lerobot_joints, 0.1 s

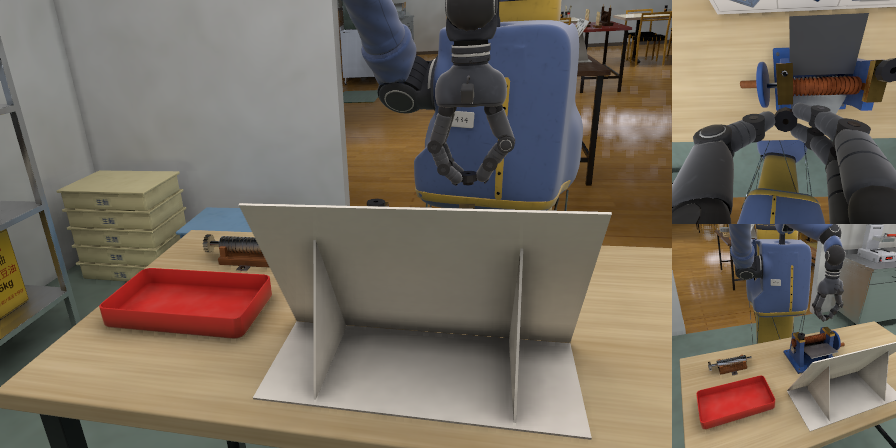R joints 143 7 -124 102 -52 45 -91, 682 96 204, 1 1 -100, 12 -99 -1, 20, tips 0 -23 176, 15 20 178, -15 20 178. Torso joints 449. Camera 1589 312 492, -82 -43 -38, -44 89 -7
{"j1.pos": 142.8, "j2.pos": 6.6, "j3.pos": -123.9, "j4.pos": 102.1, "j5.pos": -51.9, "j6.pos": 45.1, "j7.pos": -91.1, "grip.pos": 13, "thumb_x.pos": 0.0, "thumb_y.pos": -22.7, "thumb_z.pos": 175.8, "index_x.pos": 15.2, "index_y.pos": 20.2, "index_z.pos": 177.6, "middle_x.pos": -15.2, "middle_y.pos": 20.2, "middle_z.pos": 178.3, "t1.pos": 448.8}

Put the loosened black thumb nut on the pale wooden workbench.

{"j1.pos": 141.6, "j2.pos": 8.6, "j3.pos": -119.9, "j4.pos": 104.9, "j5.pos": -56.0, "j6.pos": 43.5, "j7.pos": -68.5, "grip.pos": 4, "thumb_x.pos": 0.0, "thumb_y.pos": -5.8, "thumb_z.pos": 169.0, "index_x.pos": 15.2, "index_y.pos": 7.3, "index_z.pos": 172.7, "middle_x.pos": -15.2, "middle_y.pos": 4.9, "middle_z.pos": 172.9, "t1.pos": 448.5}
